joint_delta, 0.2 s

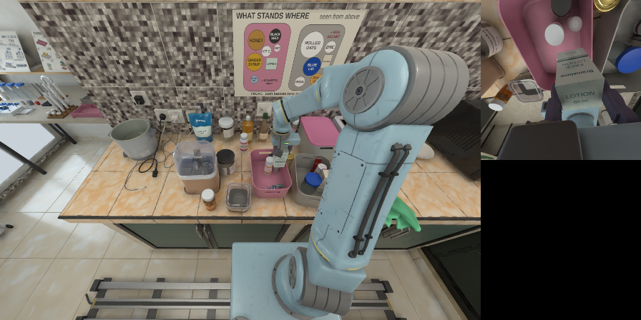R joints 11 20 20 114 -24 56 -3, 489 35 1074, 0 0 -100, 2 -100 0, 47. Torso joints 573. Base. Head 0 49. Camera 18 184 1558, 66 0 -75, 0 -100 0

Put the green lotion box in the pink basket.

R495515496509500472515491
